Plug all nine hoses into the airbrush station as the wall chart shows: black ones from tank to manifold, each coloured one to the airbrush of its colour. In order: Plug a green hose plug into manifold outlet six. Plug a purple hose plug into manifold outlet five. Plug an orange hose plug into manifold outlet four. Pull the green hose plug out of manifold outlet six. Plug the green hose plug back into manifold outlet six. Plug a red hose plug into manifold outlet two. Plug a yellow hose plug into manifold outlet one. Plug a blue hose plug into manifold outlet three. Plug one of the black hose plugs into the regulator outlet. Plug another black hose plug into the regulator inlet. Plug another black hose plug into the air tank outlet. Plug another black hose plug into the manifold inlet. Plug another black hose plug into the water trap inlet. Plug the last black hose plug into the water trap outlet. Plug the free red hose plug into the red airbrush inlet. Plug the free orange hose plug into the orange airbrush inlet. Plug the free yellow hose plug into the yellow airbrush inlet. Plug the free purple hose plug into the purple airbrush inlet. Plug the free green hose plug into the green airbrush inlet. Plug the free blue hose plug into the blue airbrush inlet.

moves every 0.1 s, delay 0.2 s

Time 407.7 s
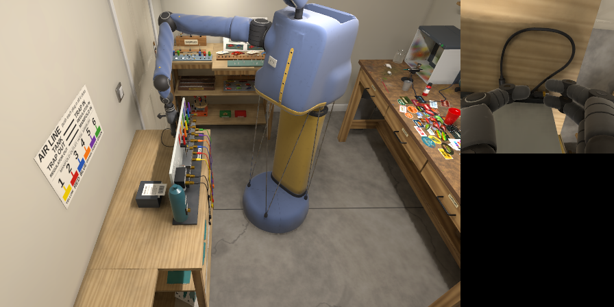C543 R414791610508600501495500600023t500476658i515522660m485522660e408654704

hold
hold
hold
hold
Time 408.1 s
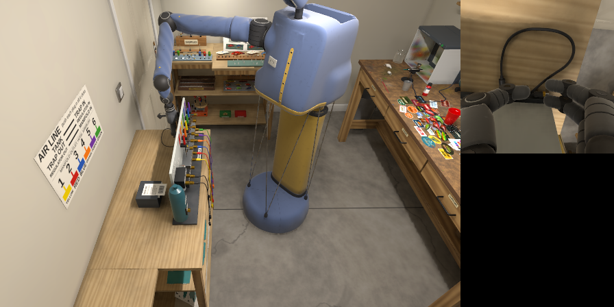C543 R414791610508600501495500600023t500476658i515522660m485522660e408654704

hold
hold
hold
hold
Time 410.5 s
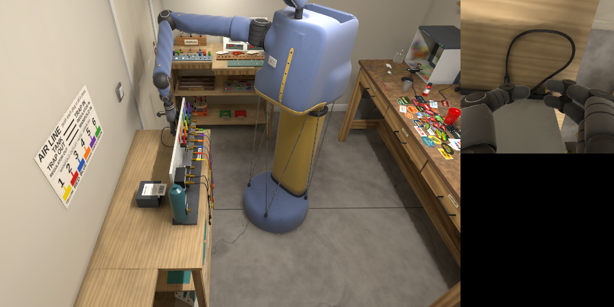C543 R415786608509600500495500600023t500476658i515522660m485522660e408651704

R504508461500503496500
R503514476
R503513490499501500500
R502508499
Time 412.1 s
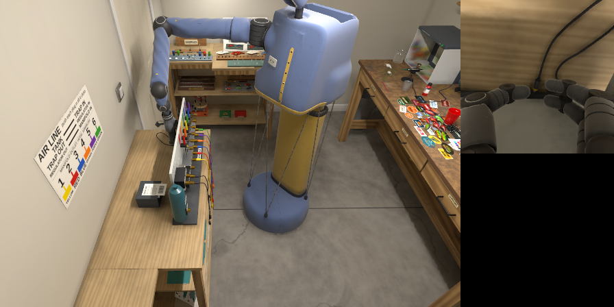C543 R417790590514599500500500600023t500476658i515522660m485522660e404654685

hold
hold
R503509500500501499500
R505519499500503499500t500503499i500498499m500498499
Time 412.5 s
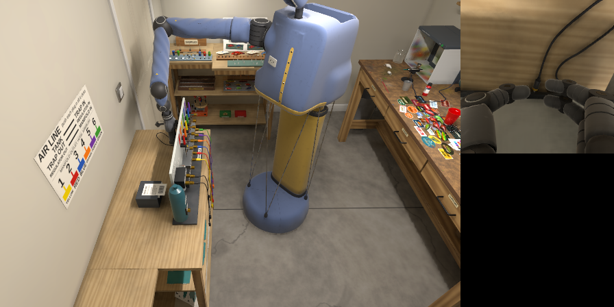C543 R417790590514599500500500600023t500476658i515522660m485522660e404654685

R506524499t500502500i500498500m500498500
R505521499500502500500t500504499i500497499m500497499
R504516500t500507497i500494498m500494498
R502511499t500499501i500500501m500500501
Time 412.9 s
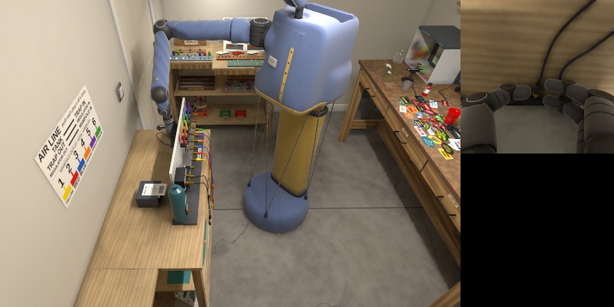C543 R418798589515599500503500600020t500478658i515521659m485521659e404658683

R502505500500500500500
hold
Ri500503502
R501500500i500504502
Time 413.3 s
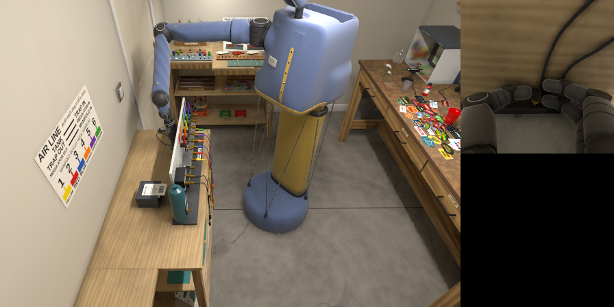C543 R419802589516599500504500600017t500479658i515518658m485520660e404661682

Ri500504503
Ri500505503
hold
Ri500505504
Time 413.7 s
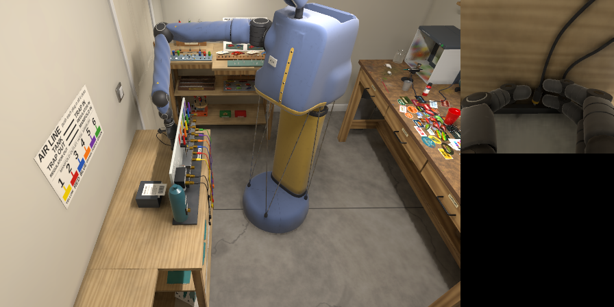C543 R419802589515599500504500600018t500478659i515518658m485520660e404661682

Ri500505504
Ri500506504
Rt500505500i500498503m500495500
Ri500497502
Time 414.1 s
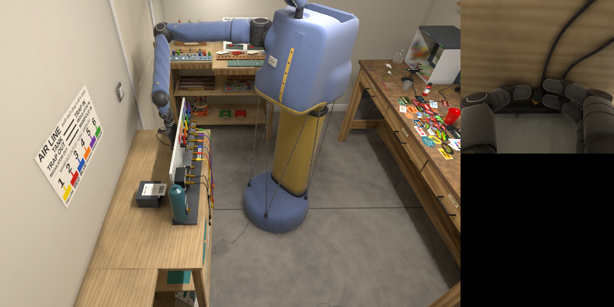C543 R419802589515599500504500600019t500478659i515519659m485520660e404661682

Rt500505500m500495500
Rt500504500i500496501m500495500
Rt500503500i500496501m500495500
Rt500503500m500495500
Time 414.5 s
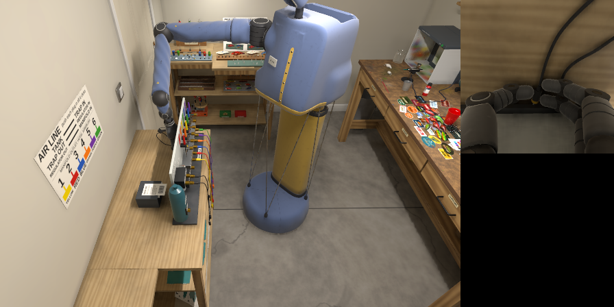C543 R419802589515599500504500600011t500483659i515517659m485516660e404661682

Rt500498500i500496502m500500499
Ri500496501
hold
Ri500496501
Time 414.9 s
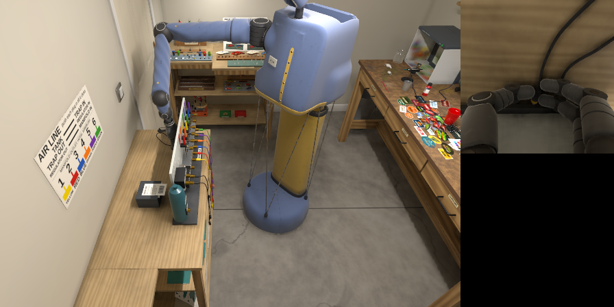C543 R419802589515599500504500600007t500483659i515513659m485513661e404661682

Ri500496501
hold
Ri500496501
Ri500496501
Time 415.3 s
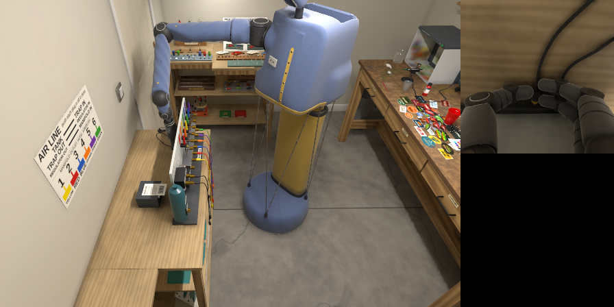C543 R419802589515599500504500600007t500482659i515510659m485514660e404661682

Rt500501500i500501501
Rt500507496i500497498m500496498
Rt500514492i500492495m500490495
Rt500519488i500487492m500486492
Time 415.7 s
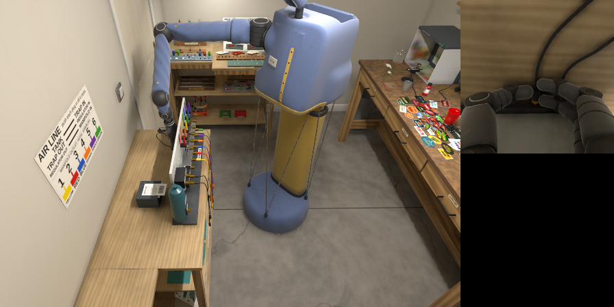C543 R419802589515599499504500600007t500482659i515509659m485514660e404661682

Rt500516490i500488493m500487493
Rt500516490i500487494
R502498500t500517490m500486493
R502496500i500487493
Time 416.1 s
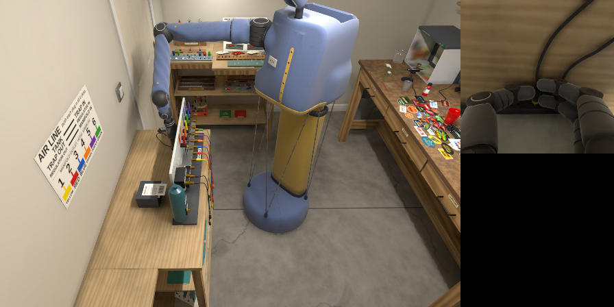C543 R419803589515599500504500600003t500485658i515509658m485513659e404661682

R502492500i500487493
R502488500i500486493m500485492
R502486500t500517489e500493502
R502484500t500514492i500489495m500488494e500491502
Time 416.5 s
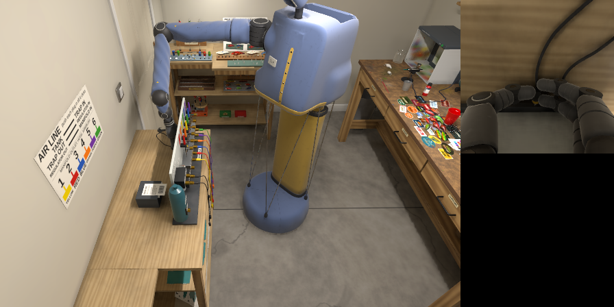C543 R419801589515599499504500600003t500485658i515509659m485513660e404661683

R501485499t500513492
hold
R501497500
hold
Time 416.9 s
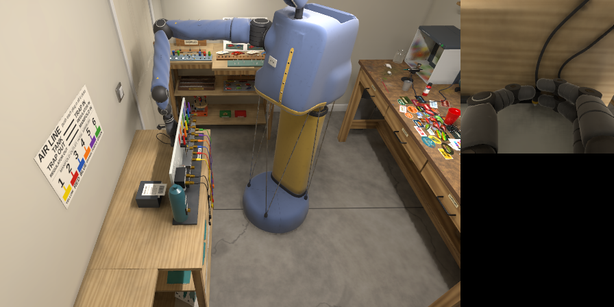C543 R419795589515599499504500600003t500485659i515508660m485512660e404657684

hold
hold
hold
hold
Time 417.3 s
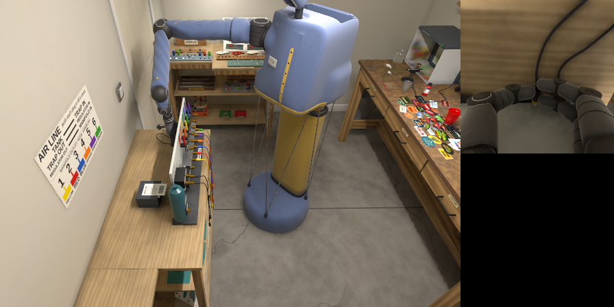C543 R419795589516599499504500600003t500485659i515508660m485512660e404657684

hold
hold
hold
hold
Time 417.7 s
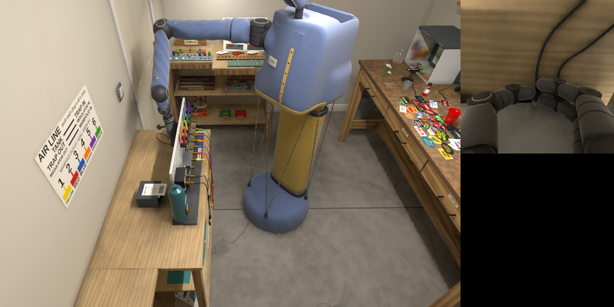C543 R419795589516599499504500600002t500485659i515508660m485512660e404657684

hold
hold
hold
hold
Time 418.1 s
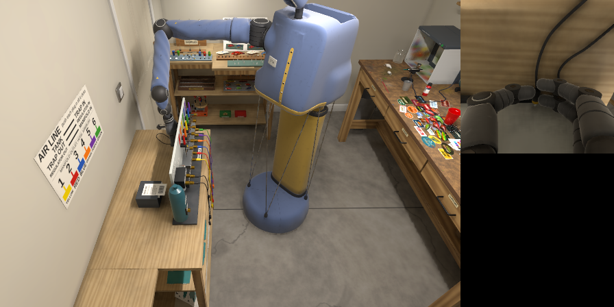C543 R419795589516599499504500600002t500485659i515508660m485513660e404657684

hold
hold
hold
hold
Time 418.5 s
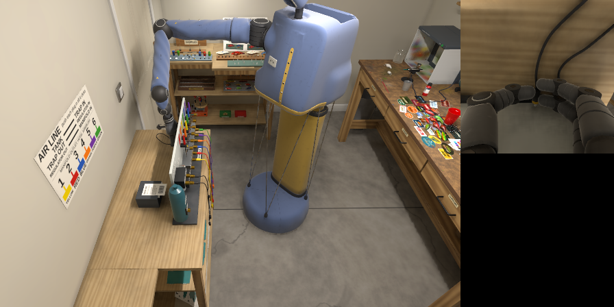C543 R419795589516599499504500600002t500485659i515508660m485512660e404657684

hold
hold
hold
hold
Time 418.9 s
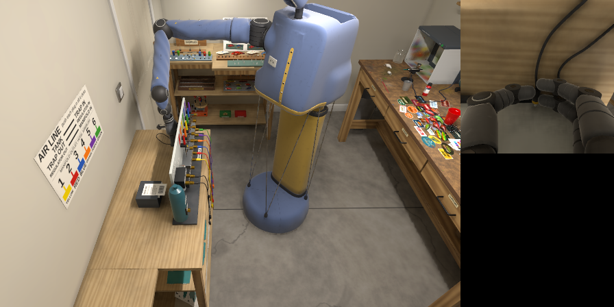C543 R419795589516599499504500600002t500485659i515508660m485512660e404657684

Rt500514492i500489494
hold
hold
Rm500487493
